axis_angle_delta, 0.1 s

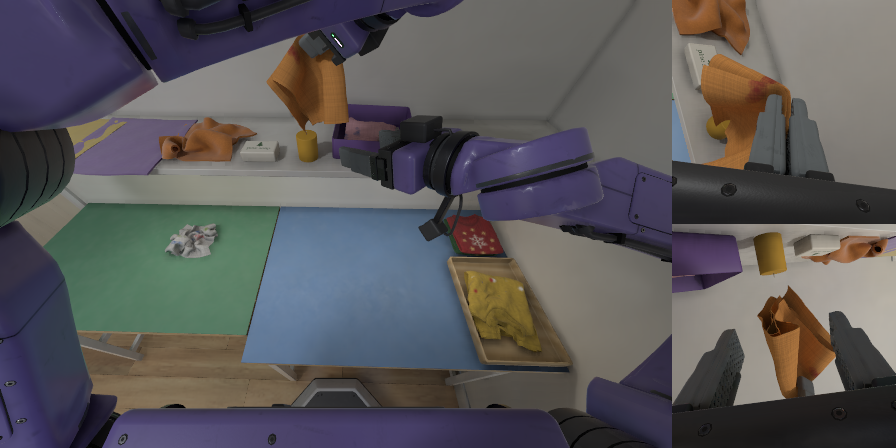R 441 -50 549, 76 57 -32, -60 80 0, 72. L 551 34 660, 71 54 -45, 70 -46 55, 7. Base. Head 0 50. Camera 127 0 740, 64 0 -77, 0 -100 0

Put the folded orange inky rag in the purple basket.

right position: -0.3 -0.2 0.2; rotation: -0.61 0.79 0.02 1.5
left position: 0.0 -0.1 0.0; rotation: -0.92 -0.22 0.32 3.8; gripper: 0.5
base: 0.0 0.0 0.0
